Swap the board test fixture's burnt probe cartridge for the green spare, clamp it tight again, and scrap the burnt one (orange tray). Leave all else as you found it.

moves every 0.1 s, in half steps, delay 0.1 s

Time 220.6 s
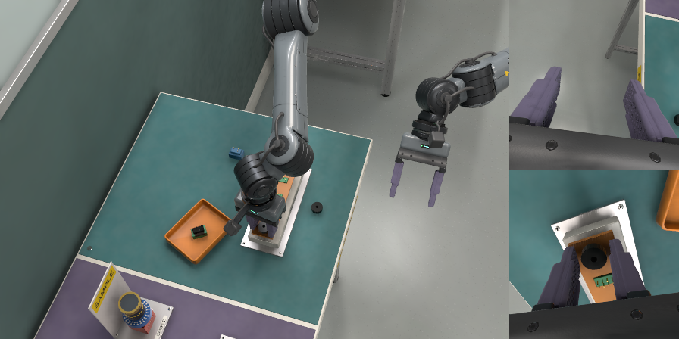C558 R483810405500600500410501544034e502725479 L560790407476566429405500532069e653755489

R500500500500394500500
R498500500500392500500
R500500500500392500500
R500500500500390500500e503538518
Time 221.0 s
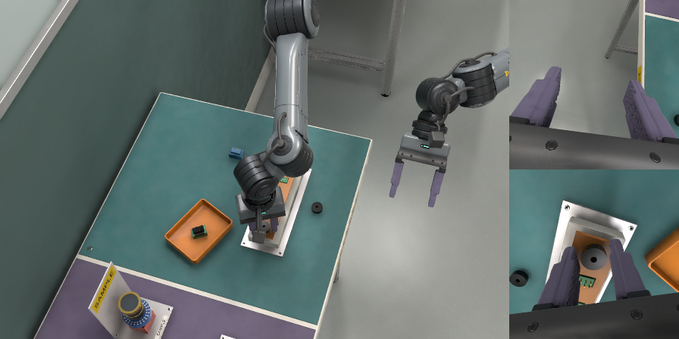C558 R482811405500600500404500472034e503728481 L560790407476566429405500532069e653755489

R500500500500390500500
R500502502500392500500
R500500500498392500500
R500502500500392498500
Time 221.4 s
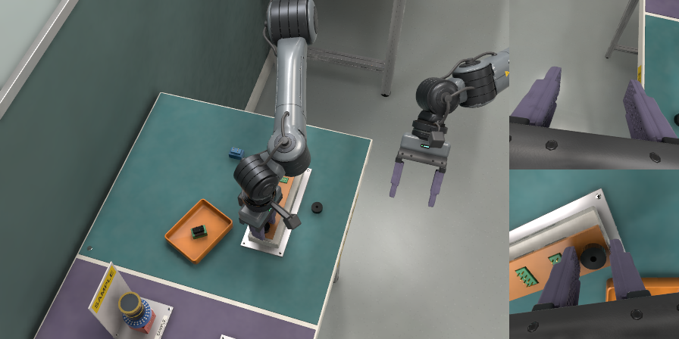C558 R483811405500600500457500410034e503736485 L560790407476566429405500532069e653756489

R500502500500392500500
R498500500498392500500
R500500500500392500500
R500500500500394500500
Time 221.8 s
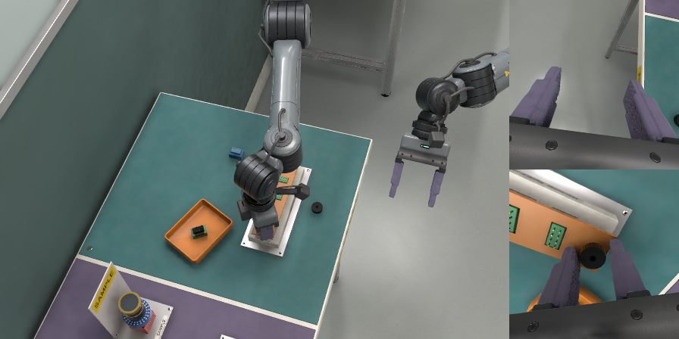C558 R483811405500600500538500408034e500744490 L560790407476566429405500532069e653756489

R500500500500394498500
R500500500500392498500
R498500500500392500500
R500500500500394500500
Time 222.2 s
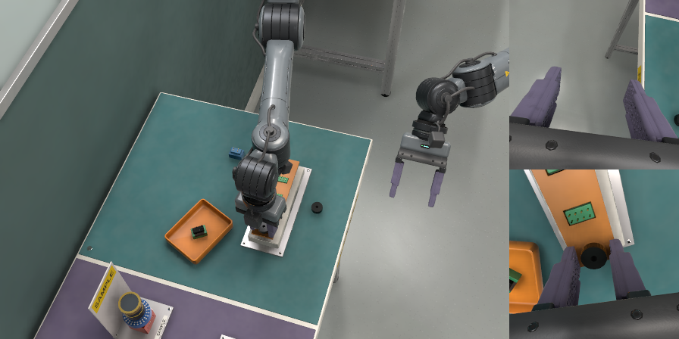C558 R483811405500600500594500466034e497748493 L560790407476566429405500532069e653756489

R500500500500394498500
R500500500500392498500
R500500500498392500500
R500500498498392500500
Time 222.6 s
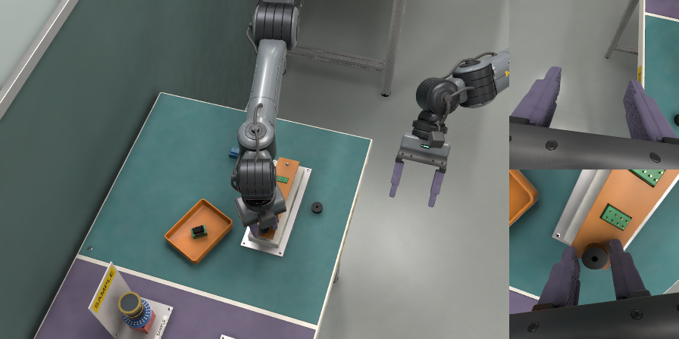C558 R482811405500600501589500546034e493748494 L560790407476566429405500532069e653756489

R500500500500392500500
R498498500500394500500
R500500500500394498500
R500500500502392498500
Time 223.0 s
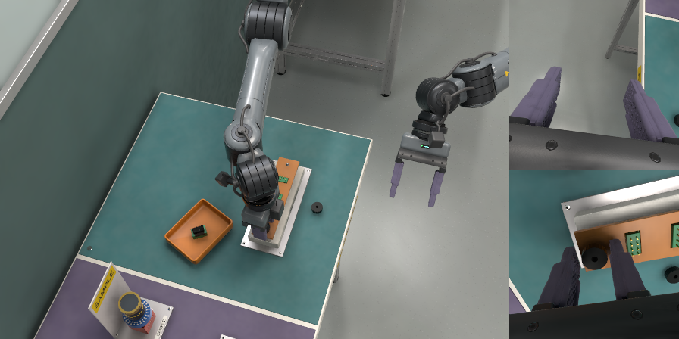C558 R482811405500600500525501597034e489745492 L560790407476566429405500532069e653756489

R500500498500392500500
R500500498500392500500
R500500502500392500500
R500498500500394498500
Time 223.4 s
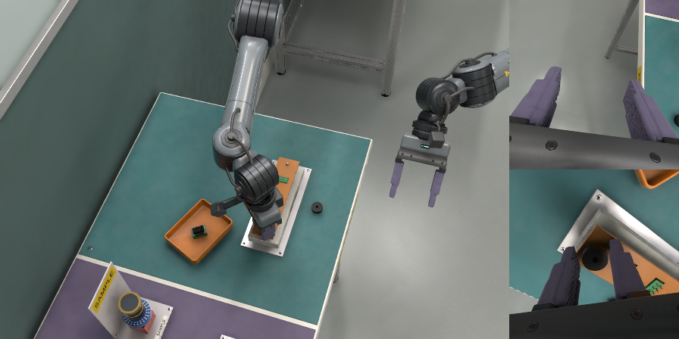C558 R483811405500600500445500583034e485736487 L560790407476566429405500532069e653756489

R500500500500394498500
R500500500500398500480
R500500500500430500500
R500500500500466500500
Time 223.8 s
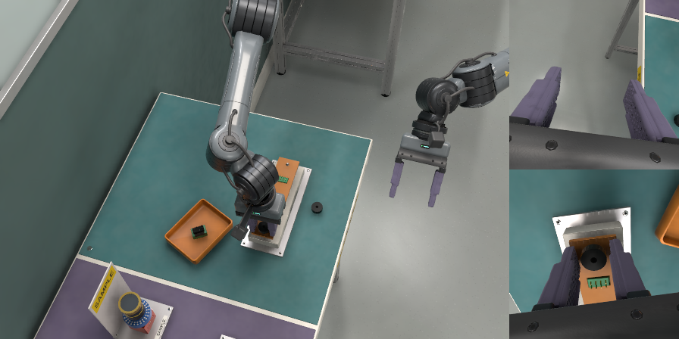C558 R482811405500600500402500518034e483729484 L560790407476566429405500532069e653756489

R500500500500488500500
hold
R498498500500500500500
hold
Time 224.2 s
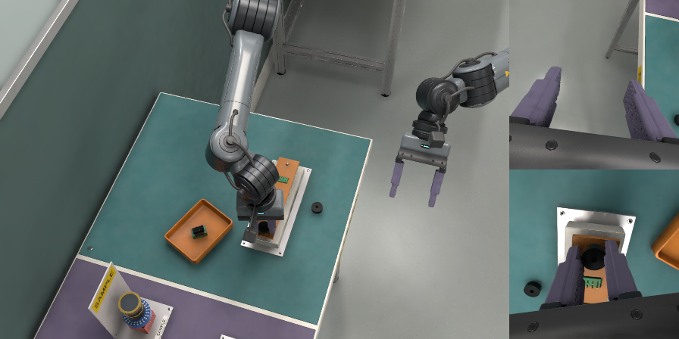C558 R483811405500600500400500502025e483727483 L560790407476566429405500532069e653756489

hold
hold
R500498500500546500500e499518510
R500500500500592500500
R500500500500608500500
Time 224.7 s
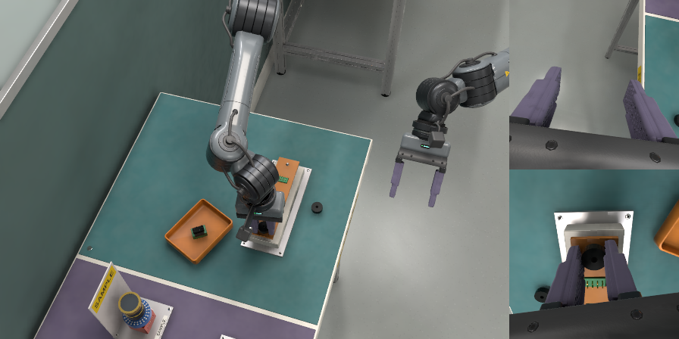C558 R483811405500600500403500526025e483729484 L560790407476566429405500532069e653756489

R500500500500610500500
R500500500500608500500
R500500500500608500500e515538519
R500500500500608500500
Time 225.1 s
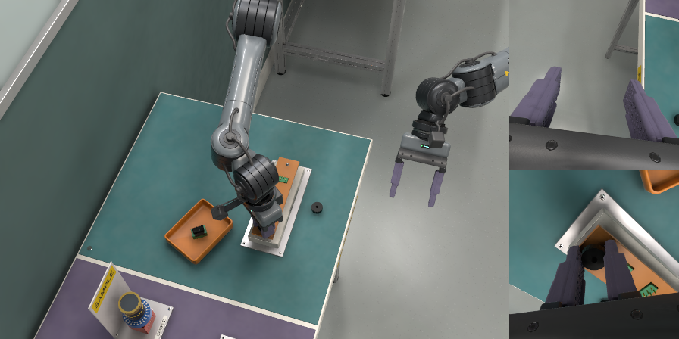C558 R483811405500600500454500589025e484736487 L560790407476566429405500532069e653755489

R500500498500608500500
R500500498500608500500
R500500498500608500500
R500500498500608500500
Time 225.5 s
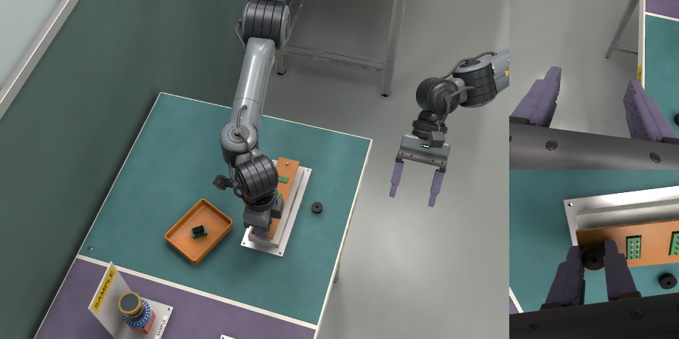C558 R483811405500600500535500594025e488743492 L560790407476566429405500532069e653755489

R500500498500610500500
R500500498500610500500
R500500498500608498500
R500500498500608498500
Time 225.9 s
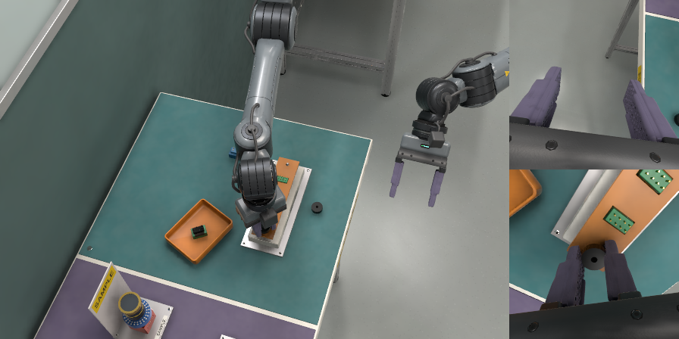C558 R483811405500600500593500536025e493748494 L560790407476566429405500532069e653755489

R500500498500608498500
R500500498500608498500
R498500498500608500500
R498500498500606500500
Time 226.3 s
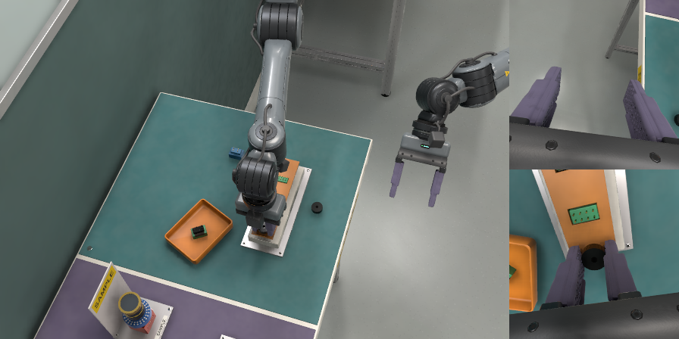C558 R483811405500600500590500455025e496748494 L560790407476566429405500532069e653755489

R498500498500608500500
R498500498500608500500
R498500498498608500500
R498500498498608500500
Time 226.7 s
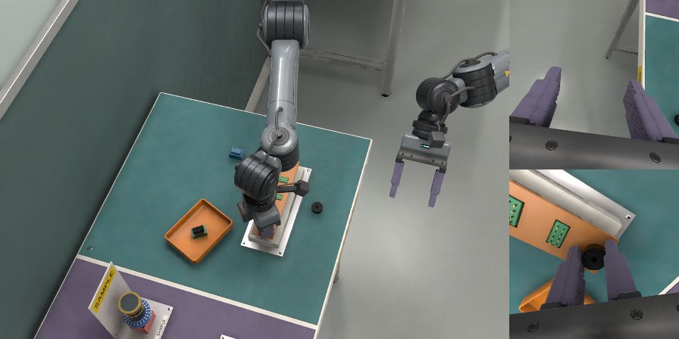C558 R483811405500600500527500404025e499744491 L560790407476566429405500532069e653755489

R498500498500608500500
R498500498500608500500
R498500498500608500500
R498500500500608500500
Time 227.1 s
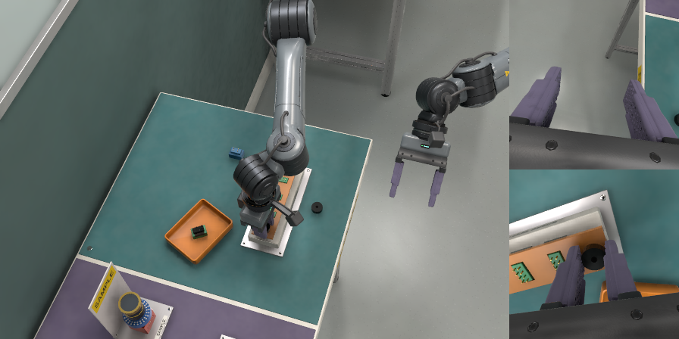C558 R483811405501600500447501415025e502737485 L560790407476566429405500532069e653755489

R498500500500606500500
R498500500500608500500
R498500500500608500500
R498500500502608500500
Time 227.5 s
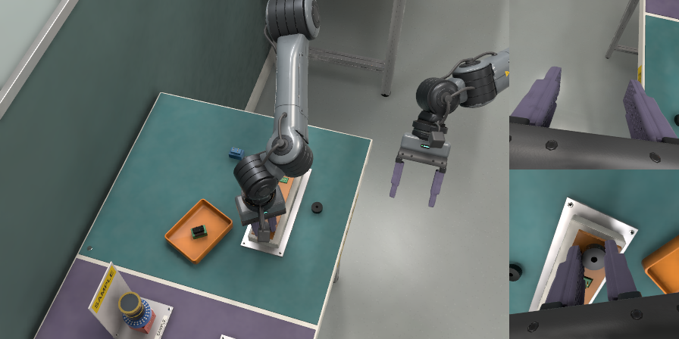C558 R483811405501600500402501482025e503729481 L560790407476566429405500532069e653755489

R498500500502602500510
R498500500500568500500
R498500500500534502500
R500500500
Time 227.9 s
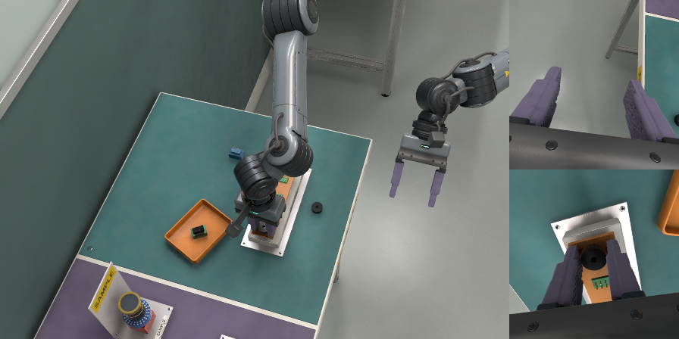C558 R482811405500600500410500543035e502724479 L560790407476566429405500532069e653755489

R500500498500494500500
R502500500500454500500
R500500500500412500500e505520508
R502500500500394500500
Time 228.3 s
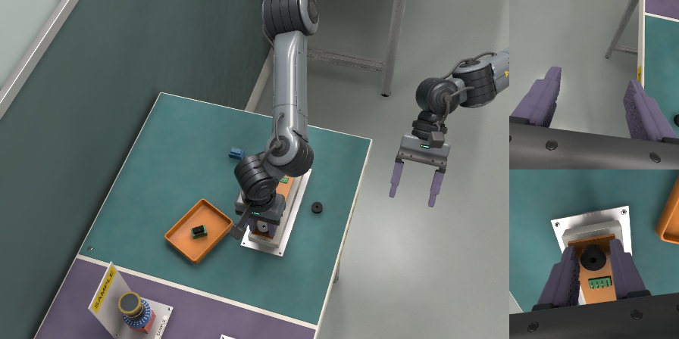C558 R482811405500600500403500523035e502725479 L560790407476566429405500532069e653755489

R500500500500392500500
R500500500500392500500
R500500500500392500500
R500500500500392498500e499536518
